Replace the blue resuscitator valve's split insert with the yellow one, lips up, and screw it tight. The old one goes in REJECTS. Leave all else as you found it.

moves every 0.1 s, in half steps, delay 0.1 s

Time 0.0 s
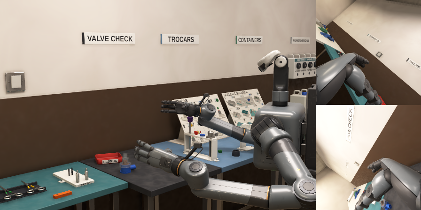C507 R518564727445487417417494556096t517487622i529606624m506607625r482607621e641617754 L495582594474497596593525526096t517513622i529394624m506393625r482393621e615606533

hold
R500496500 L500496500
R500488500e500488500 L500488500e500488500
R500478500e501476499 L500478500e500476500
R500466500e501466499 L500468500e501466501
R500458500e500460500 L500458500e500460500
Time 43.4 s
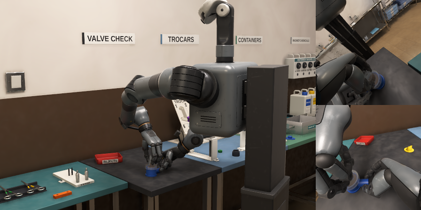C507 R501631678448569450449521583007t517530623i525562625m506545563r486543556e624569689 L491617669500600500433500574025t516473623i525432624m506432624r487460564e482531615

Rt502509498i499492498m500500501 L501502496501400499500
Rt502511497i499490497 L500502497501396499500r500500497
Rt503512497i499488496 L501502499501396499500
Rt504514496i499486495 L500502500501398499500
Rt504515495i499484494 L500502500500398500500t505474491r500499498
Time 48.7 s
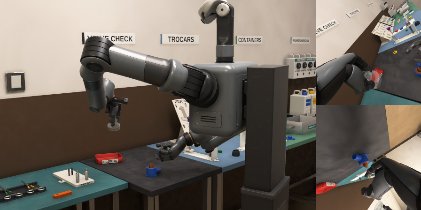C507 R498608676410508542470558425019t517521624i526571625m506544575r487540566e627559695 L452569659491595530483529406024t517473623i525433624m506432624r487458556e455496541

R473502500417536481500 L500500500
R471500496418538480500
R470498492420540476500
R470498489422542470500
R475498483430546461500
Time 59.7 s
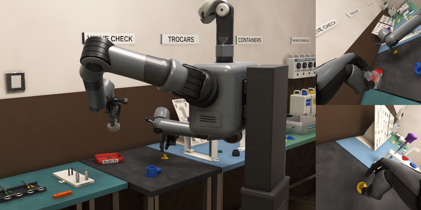C507 R509622737484598507561504579018t517522624i526571625m506544575r487541566e585587682 L452569659492595530483529406024t517473623i525433624m506432624r487458556e455496541

R501522496
R501526499
R500524500
R500518500
R500514500t500503500i500496500
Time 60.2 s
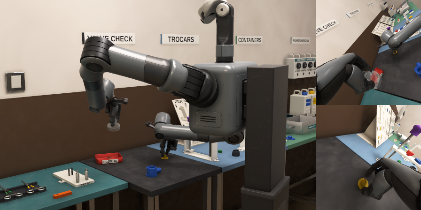C507 R509629736484598507560504580017t517523624i526570625m506544575r487541566e586588680 L452569660492595530483529406025t517473623i525433625m506432624r486457556e455496542

Rt500505500i500494500
hold
Rt500504500i500494500
Rt500504500i500495500
Rt500504500
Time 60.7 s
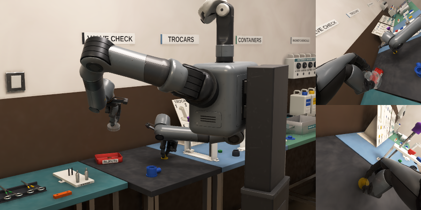C507 R509630736484598507560504580009t517528624i525563625m506544575r487541566e586589680 L452569659491595530483529406025t516474623i525433625m506432624r486457556e455496542

Rt500503499i500496498
Rt500505499i499494498m500500497r500500497
hold
Rt501507499i499493499m500500497r500500497
Rm500500497r500500497
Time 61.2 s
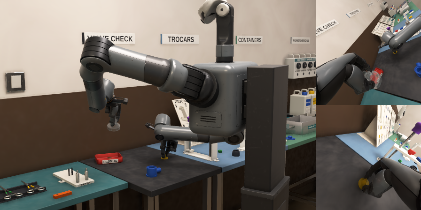C507 R509630736484598507560504580008t516528624i525562625m506544572r487541564e586589680 L452569659491595530483529406025t516474623i525433625m506432624r486457556e455496542

Rm500500497r500500497
hold
R501498499t502505499m500500497r500501498
R500482494i500495498m500500499r500501499e502496507
R496462486500498500500t502504499r500501500
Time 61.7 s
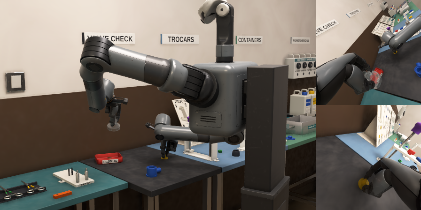C507 R510629736484598507560504580008t516529624i525562626m506544568r487541560e586589680 L452569659491595530483529406025t516474623i525433625m506432624r486457556e455496542

R493442472500492500500t501504499m500500501r500500501
R489432458500484500500t501506498i500494498
R486446441499464499500t501507498
R482470427499444499500m500500499r500500499e543494506
R482486422500436500500e551490509
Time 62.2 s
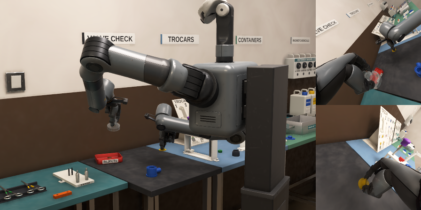C507 R506615724483599503542504591008t517529623i525562625m506544568r487541561e589588681 L452569659492595530483529406025t516474623i525433625m506432624r486457556e455496542

R479492422500434500500e550488508
R481496423499434501500e544486511
R479496422499432501500e542484514
R479494422500432500500e535482515
R478494423499434501500e526478519
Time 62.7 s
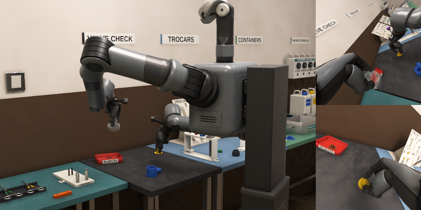C507 R501613702485599493480504598008t517529623i525562625m506544567r487541560e601585684 L452569659492595530483529406025t516474623i525433625m506432624r486457556e455496542

R478494423499434501500
R479494422499434501500
R479494422499434501500
R479496425499434501500
R480506436499444501500
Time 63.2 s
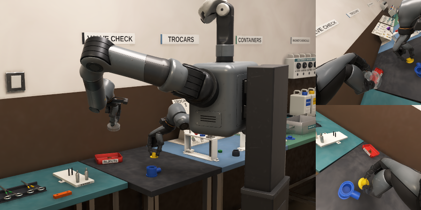C507 R495612680492598485426504567008t517529623i525562625m506544567r487541560e605579689 L452569659491595530483529406025t516474623i525433625m506432624r486457556e455496542

R483518450499456501500
R490524472500476500500
R497522492500492500500e499498504
R500512500
hold
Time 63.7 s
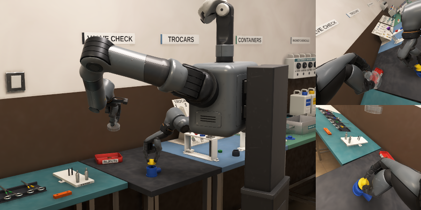C507 R492617671496598483410504544008t517529623i525562625m506544567r487541560e603577692 L452569659491595530483529406025t516474623i525433625m506432624r486457556e455496542

hold
R500500500
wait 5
R499504501497500500500
R499510501494500497500
R499514501494500497500
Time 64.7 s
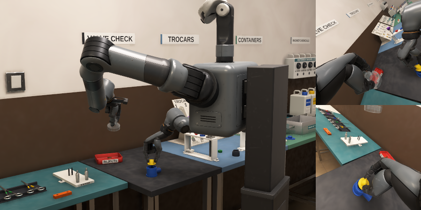C507 R492617671496598482410505544008t517529623i525562625m506544567r487541560e604577693 L452569659491595530483529406025t516474623i525433625m506432624r486457556e455496542

R499514501494500497500
R499514501
R500512500
R500510500
R500508500
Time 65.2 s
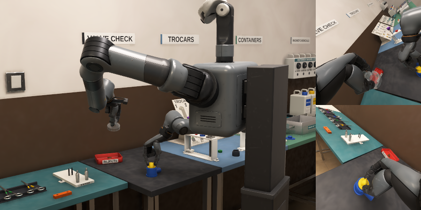C507 R492621671498598478411508544008t517529623i525562625m506544567r487541560e603577692 L452569659491595530483529406025t516474623i525433625m506432624r486457556e455496542

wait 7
R500500500t501503499i500497499
Rt500499500i500499500
Ri500501500
Rt500499500i500502500
Rt500498500i500503500
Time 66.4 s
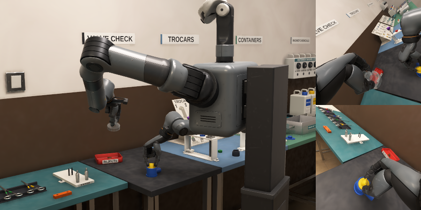C507 R492622671498598478411508544010t516527624i525563625m506544567r487541560e603578692 L452569659491595530483529406025t516474623i525433625m506432624r486457556e455496542

Rt500497500i500503500
R500498500t500497500i500504500m500500501r500500501
Rt500499500i500504500m500500503r500499502
Rm500500504r500499503
R500498500t500499500i500502500m500500504r500499504
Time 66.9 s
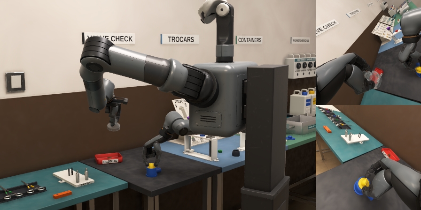C507 R492621671498598478411508544015t516524623i525568625m506544569r487541561e603578692 L452569659491595530483529406025t516474623i525433625m506432624r486457556e455496542

R501488499t500496500i500504500m500500504r500500504
R504476501499502501500r500500503
R510468509490512505500m500500502r500500502
R519466517478524510500
R528482526465536517500m500500501r500500501
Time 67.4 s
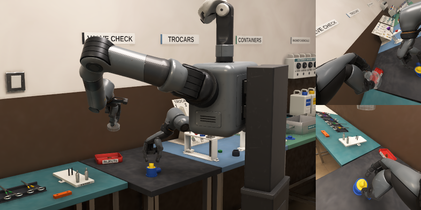C507 R493616673494596473413508549020t516521623i526572625m506544574r487540566e605577692 L452569659492595530484529406025t516474623i525433625m506432624r486457556e455496541

R537502531459544522500
R538514532456548522500
R535520529457548520500
R527530521465540517500
R515536511475528513500
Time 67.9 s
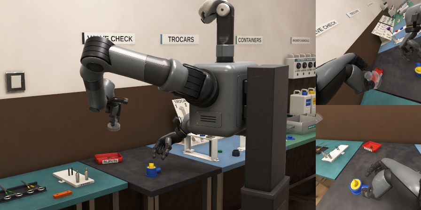C507 R502617679460576449438518576021t516520623i526572625m506544575r487540567e625578676 L452569660492595530483529406025t516474623i525433625m506432624r486457556e455496542

R504526504488514508500
R501510501
hold
R500500500501500499500
hold
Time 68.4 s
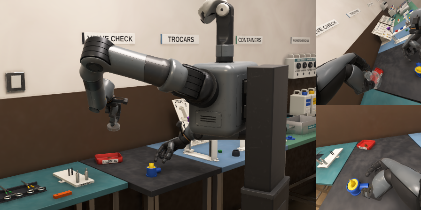C507 R503621680451569447444522580021t516520623i526572625m506544575r487540567e629579668 L452569660491595530483529406025t516474623i525433625m506432624r486457556e455496542

hold
hold
hold
R497508494i500499500 L520516505497488497500
R492518490499498501500t501505500i500495499m500500499r500500499 L543534512493476493500
R493526493t501502500i500499500m500500501r500500501 L566550519488462489500
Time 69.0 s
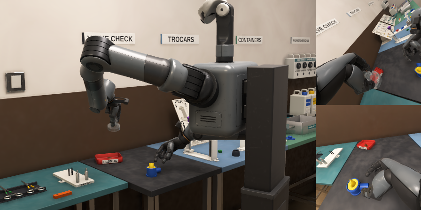C507 R502622680451570447444522580021t516520623i526572625m506544575r487540567e628580667 L453570660491595529487528405025t516474623i525433625m506432624r486457556e455495543

R497530497m500500501r500500501 L582562523487450488500
R500530500t500499500m500500501 L589570524484446488500e522460631
R501528499 L587572523484446488500e531476642
R500520500m500500499r500500499 L589574521484446488500e538498643
R500514500t500502500i500497500 L587574520484446488500e543518634
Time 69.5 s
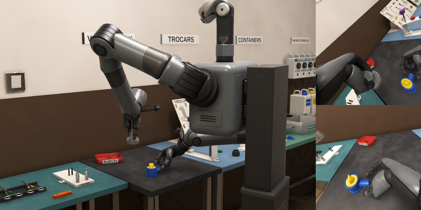C507 R501630679451569446444522580018t517522623i526571625m506544576r487540567e626582666 L474588665493599513532514406025t516474623i525433625m506432624r486457556e460485572

R500508500t500508500i499491500 L576572518485454489500e542534614
Rt500504500i500495500 L563570514488462492500e534546590
Rt500505499i499495498m500500499r500500499 L539558508494478495500e520546556
Rt500501500i500497500m500500501r500500501 L514546502e506538527
Rt500503500i500495500 L501534499
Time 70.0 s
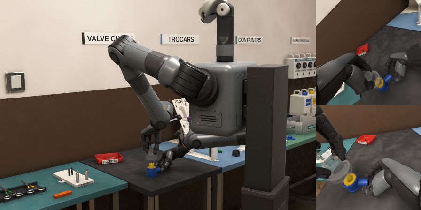C507 R501632679451569446444522580010t517527623i525564625m506544574r487540566e626582665 L493607668500600499566500425025t517474623i525433625m506432624r486457556e469494599

Rt500501500i500499500m500500501r500500501 L499522499
Rt501505499i500496498m500500497r500500497 L500512500
Rt501506498i500495498
Rt501508498i500492498m500500497
Rm500500497r500500497
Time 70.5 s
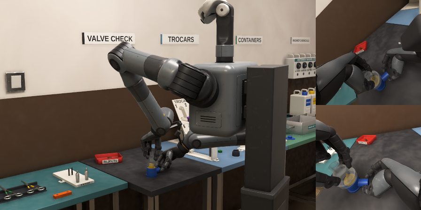C507 R501632679451569447444522580008t517529623i525563624m506544573r487540565e626582665 L493612668500600500566500425025t517474623i525433625m506432624r486457556e469499601

Rm500500497r500500497
Rm500500497
Rt501508499m500500497r500500497
Rt501508498m500500497
Ri499492497m500500497r500500497
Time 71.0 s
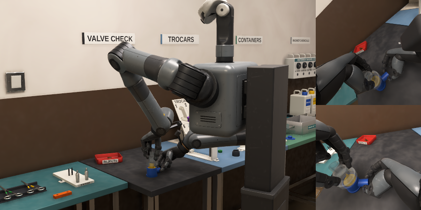C507 R501632679451569447444522580007t516529623i525562625m506544568r487540560e626582665 L493612668500600500566500425025t517474623i525433625m506432624r486457556e469499601

Rm500500497r500501498 L500498500500498500500
Rt502508498i499491497m500500497r500501498
Rt502509498m500501498 L500500500
Rr500501499
Rm500501499 L499504499i499514496m500513495
Rt502510498i499491497r500501499 L497508497500500503500
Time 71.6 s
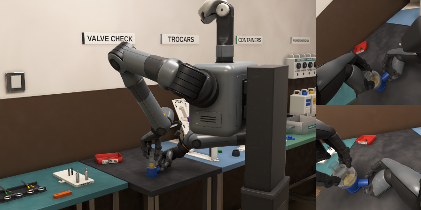C507 R501632679451569447444522580007t516529623i525562624m506545564r487541557e626582665 L493612668500600500567500425025t517474623i525433625m506432624r486457556e469499601

L497510497
L497510500
L499512501499500501500
L500512500
L499510499
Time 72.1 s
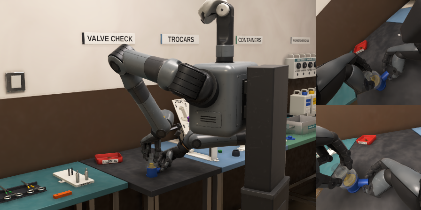C507 R501631679451569447444522580007t516530623i525562624m506545563r486542556e626582665 L492615668498600499567501425025t516474623i525433625m506432624r486457556e469502602

L500510500
L500512500
L500510500e502506504
R500500500 L500500500
hold
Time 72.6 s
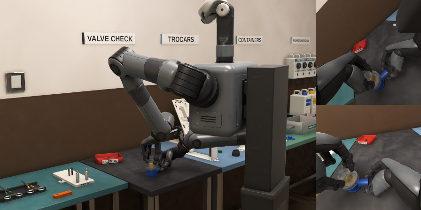C507 R501631679451569447444522580007t517530623i525562624m506545563r486542556e626582665 L492617668498600499567501425025t516474623i525433625m506432624r486457556e469504603

L499500499
hold
hold
hold
L500502500500550500500
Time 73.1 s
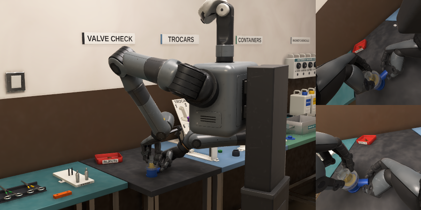C507 R501631679451569446444522580007t517530623i525562624m506545563r486542556e626582665 L492617668498600499567501425025t516474623i525433625m506432624r486457556e469503603

Rt503515496i499486495 L500502500500600500500t503477493i499512496m500511496
Rt503517495i499483494 L500502494501616499500t503479494i500511496e451510432
Rt503518495 L498502490501620499500t503481495m500510497
L497504492500620500500t502482495i500510497m500509497
L495504493499620501500
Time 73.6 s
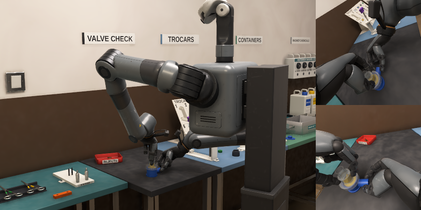C507 R501631679451569447444522580007t516530623i525561624m506545563r486542556e626582665 L492617668498600502481501402025t518474623i525433624m506433624r486457556e460505590

L494504495499620501500t501483495m500508497
L496504496499620499500t500484496i500510498
L496504499499618499500
L496504499499618499500
L496504502499620499500
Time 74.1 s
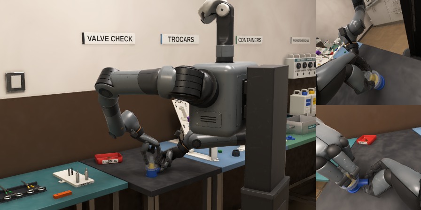C507 R501631678451569446444522580007t517530624i525561625m506545563r486542556e626582665 L492617668499600503403500475025t517474623i525432625m506432624r486457556e458522589

L497502503497610500500
L499502501499570501500
hold
hold
hold
